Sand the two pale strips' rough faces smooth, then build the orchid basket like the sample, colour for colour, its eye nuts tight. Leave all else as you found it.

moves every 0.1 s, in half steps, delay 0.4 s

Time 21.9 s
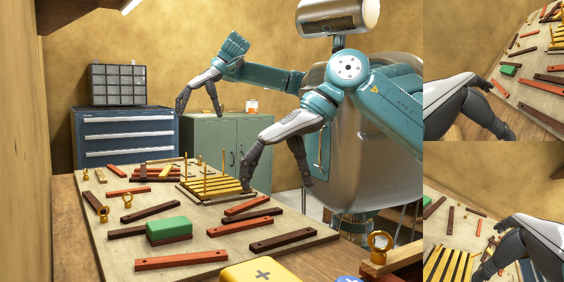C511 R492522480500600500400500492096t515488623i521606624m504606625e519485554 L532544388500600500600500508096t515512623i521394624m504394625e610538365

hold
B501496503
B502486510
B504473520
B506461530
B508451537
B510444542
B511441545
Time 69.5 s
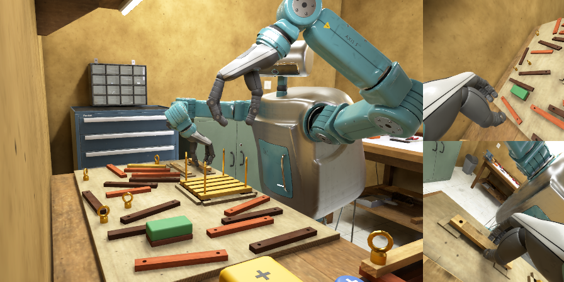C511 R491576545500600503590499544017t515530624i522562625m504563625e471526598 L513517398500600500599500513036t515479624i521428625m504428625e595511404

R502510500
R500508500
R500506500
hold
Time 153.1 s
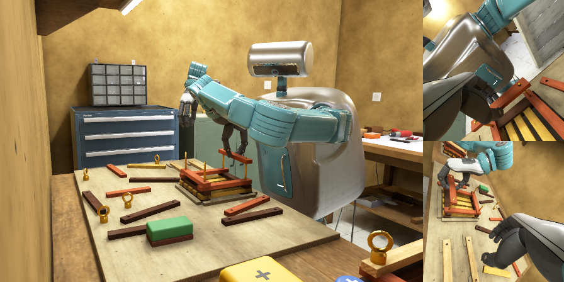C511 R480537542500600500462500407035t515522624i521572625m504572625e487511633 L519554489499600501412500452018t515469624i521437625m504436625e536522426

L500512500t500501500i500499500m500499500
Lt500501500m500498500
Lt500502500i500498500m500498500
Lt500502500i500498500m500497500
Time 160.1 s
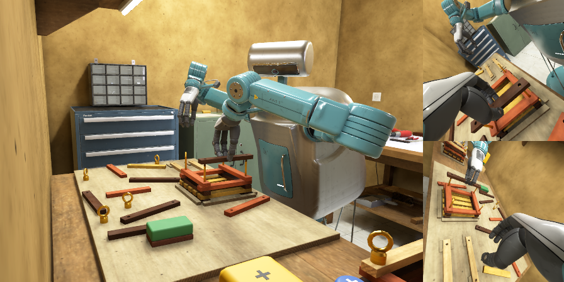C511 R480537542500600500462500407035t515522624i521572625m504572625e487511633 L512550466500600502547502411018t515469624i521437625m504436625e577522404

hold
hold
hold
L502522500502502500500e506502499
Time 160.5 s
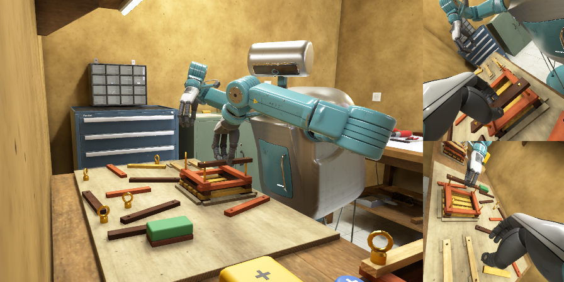C511 R480537542500600500462500407035t515522624i521572625m504572625e487511633 L512553466500600502547502411018t515469624i521437625m504436625e577523403

L502546500
L502548500
L500538500t500491498i500506498
L500522500t500497499i500502499m500501499
L500510500t500501500i500499500m500499500
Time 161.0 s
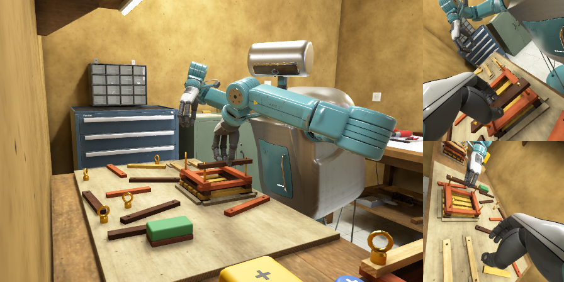C511 R480537542500600500463500407035t515522624i521572625m504572625e487511633 L512555466500600502546502411018t515469624i521437625m504436625e578524403

Lt500501500i500499500m500498500
Lt500501500i500498500m500498500
Lt500502500i500498500m500497500
Lt500505500i500495500m500496500
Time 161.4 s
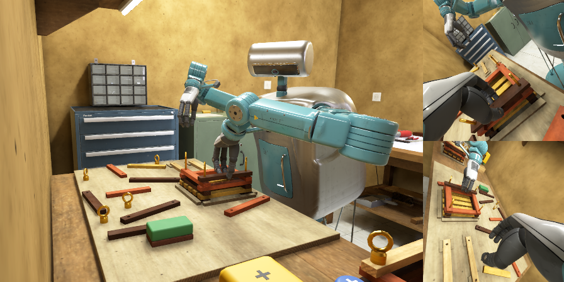C511 R480537542500600500462500407035t515522624i521572625m504572625e487511633 L512563466500600503546502411018t515470624i521437625m504436625e579526403

hold
hold
L500476500t500503500i500497500m500497500
L495450497500498500500i500498500
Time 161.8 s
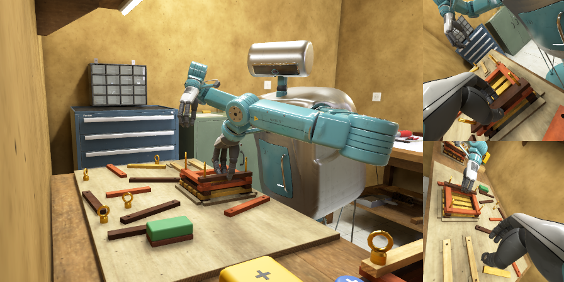C511 R480537542500600500463500407035t515522624i521572625m504572625e487511633 L512563466500600503546502411023t515472624i521434625m504434625e579527403

L469436483498492500500
L440440464498486498500
L415460449500484500500e454478512
L401482439500484500500
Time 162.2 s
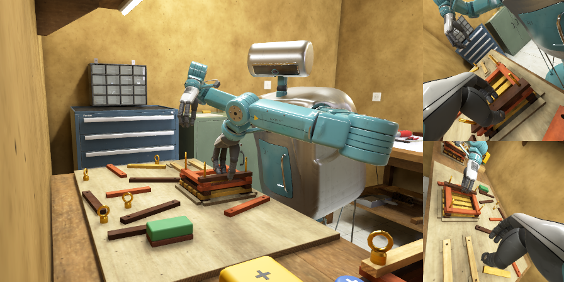C511 R480537542500600500463500407035t515522624i521572625m504572625e487511633 L512562466500600503546502411031t515476624i521430625m504430625e579526403

L395498436498482500500
L393512436498482502500
L395526436496482501500
L401542439496482501500e441506528
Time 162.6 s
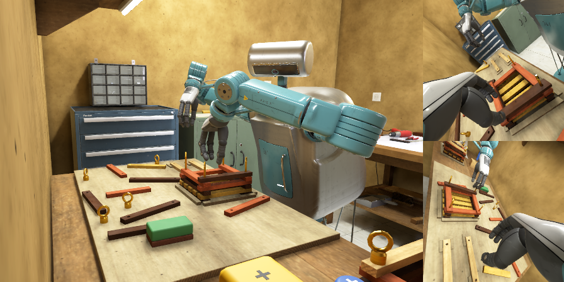C511 R480537542500600500462500407035t515522624i521572625m504572625e487511633 L501550460500600502553502415034t515478624i521429625m504428625e572522405

L417562449498482502500
L437574461498484502500
L462574477498488502500
L482560490498492502500
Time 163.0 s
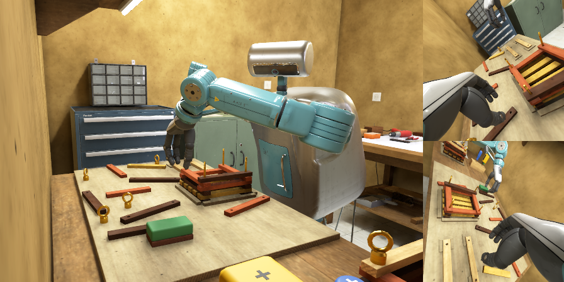C511 R480537542500600500462500407035t515522624i521572625m504572625e487511633 L479551446501600502563501422034t515478624i521429625m504428625e558522410

L495534495498494502500
hold
L500502500
hold
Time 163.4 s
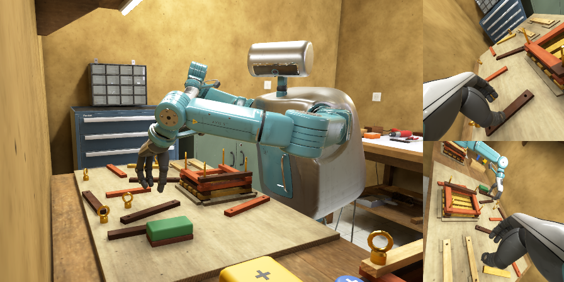C511 R480537542500600500463500407035t515522624i521572625m504572625e487511633 L465565438501600501571500430034t515478624i521429625m504428625e550527414

L500504500
L500516500
L500532500
L500540500
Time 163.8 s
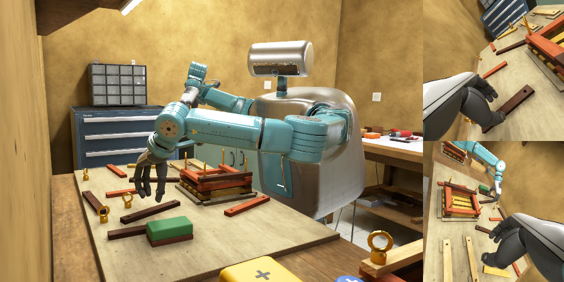C511 R480537542500600500463500407035t515522624i521572625m504572625e487511633 L465569437500600500573500432034t515478624i521429625m504428625e551528413

L498538500t500497500i500503500m500502500
L500524500t500492500i500508500m500508500e500504500
L500510500500502500500t500488500i500512500m500511500
L500502500t500495500i500506500m500505500
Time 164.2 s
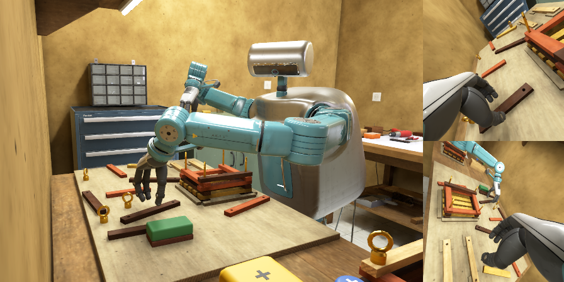C511 R480537542500600500462500407035t515522624i521572625m504572625e487511633 L465573437500600500573500432034t515478624i521429625m504428625e551530413

Lt501496499i500503499m501500500
Lt501491497i500505498m501501499
Lt502486496i500508497m500503498
L500502500t501488496
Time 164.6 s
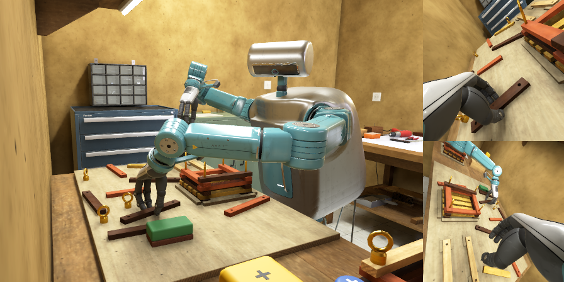C511 R480537542500600500462500407035t515522624i521572625m504572625e487511633 L464578437500600500573500431021t515471624i521436626m504435625e551532413

Lt501487496i499509497m500505498
L500496500m500504499
L500474500
L502446502500502500500
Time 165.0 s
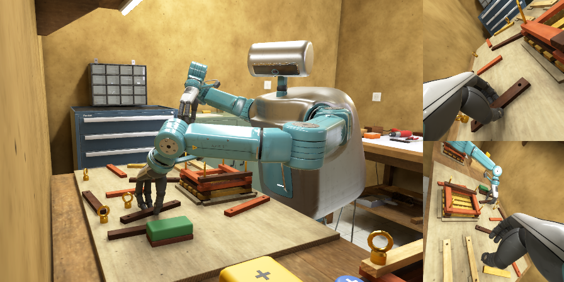C511 R480537542500600500463500407035t515522624i521572625m504572625e487511633 L464578437500600500573500431018t515469624i521437625m504436625e551532413

L507416514500508500500
L514398530500512500500
L527398553500514500500e504452501
L541408575500514500500e511452498
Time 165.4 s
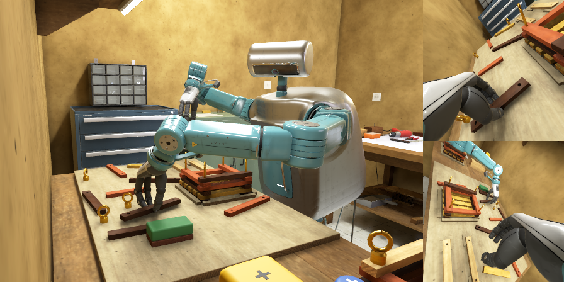C511 R480537542500600500462500407035t515522624i521572625m504572625e487511633 L464575437500600500572500431018t515469624i521437625m504436625e551531413

L551428593500514500500e513464497
L557444605502514500500e506472499
L560462609502514498500e504478501
L561472614500516498500e497482505
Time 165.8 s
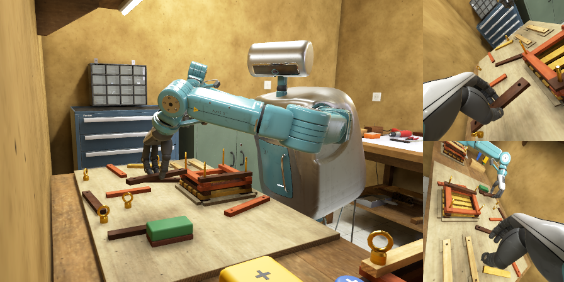C511 R480537542500600500462500407035t515522624i521572625m504572625e487511633 L469555445500600499566500425018t515469624i521437625m504436625e550523414

L562484616500516498500e490484510
L563492614502514500500e484482515
L557500605502514500500e482486515
L548508588502512498500e478490518
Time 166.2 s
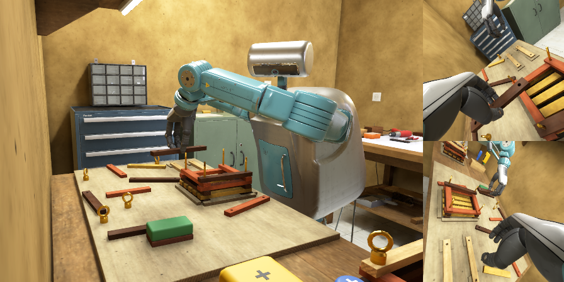C511 R480537542500600500463500407035t515522624i521572625m504572625e487511633 L481544468500600500558500419018t515469624i521437625m504436625e553516413

L530522558500508498500e483496513
L514528528
L504520509502502500500
hold
